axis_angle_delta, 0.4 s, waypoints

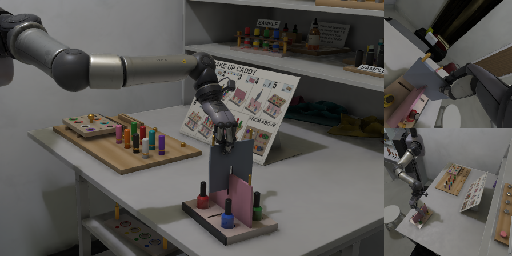R 142 -699 946, 1 -2 -100, -57 -82 1, 1, tips 13 31 104, 19 44 106, 6 45 105, -9 36 47. Base. Camera -838 -1145 1327, 84 46 -30, 48 -88 2

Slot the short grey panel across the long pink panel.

position: 0.0 0.0 -1.3; rotation: -0.05 -0.72 0.70 0.1; gripper: 0.0; thumb: 0.4 2.0 -0.9; index: -0.2 -1.1 -0.4; middle: -0.1 -0.6 -0.3
base: 0.0 0.0 0.0
